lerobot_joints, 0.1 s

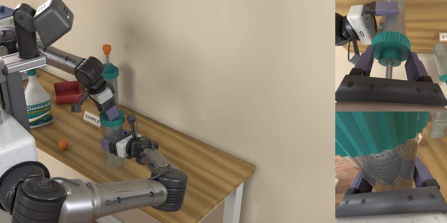R joints 70 5 -99 70 -4 30 -108, 507 214 111, -15 98 -14, 99 15 0, 76. L joints 107 51 -105 122 80 -75 -112, 492 214 233, 32 -3 -95, 7 100 0, 65. Torso joints 345. Base. Camera -242 -1008 1061, 55 67 -51, 78 -63 1
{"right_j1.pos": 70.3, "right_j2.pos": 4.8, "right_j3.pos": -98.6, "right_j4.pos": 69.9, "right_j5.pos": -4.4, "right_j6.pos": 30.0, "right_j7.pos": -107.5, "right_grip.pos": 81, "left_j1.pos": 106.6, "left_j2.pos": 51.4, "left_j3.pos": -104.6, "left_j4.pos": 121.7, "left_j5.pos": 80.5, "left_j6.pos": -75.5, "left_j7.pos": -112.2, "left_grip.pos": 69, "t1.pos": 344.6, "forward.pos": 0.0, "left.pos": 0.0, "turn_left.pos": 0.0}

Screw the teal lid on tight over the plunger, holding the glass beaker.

{"right_j1.pos": 70.1, "right_j2.pos": 4.8, "right_j3.pos": -98.4, "right_j4.pos": 69.9, "right_j5.pos": -4.3, "right_j6.pos": 30.1, "right_j7.pos": -107.8, "right_grip.pos": 71, "left_j1.pos": 107.6, "left_j2.pos": 45.6, "left_j3.pos": -106.0, "left_j4.pos": 119.9, "left_j5.pos": 80.1, "left_j6.pos": -83.5, "left_j7.pos": -80.9, "left_grip.pos": 69, "t1.pos": 345.0, "forward.pos": 0.0, "left.pos": 0.0, "turn_left.pos": 0.0}
